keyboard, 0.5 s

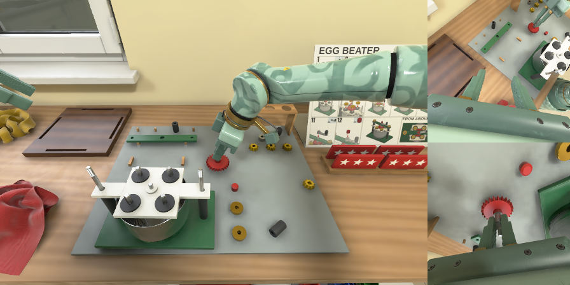R 12 375 374, -34 94 8, -25 -1 -97, 11. L -366 191 347, 53 79 30, 48 0 -88, 50. Base. Head 0 42. Camera 1280, 0 67 74, 100 0 0

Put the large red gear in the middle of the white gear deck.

R> a24 r94 s38 q2 x11
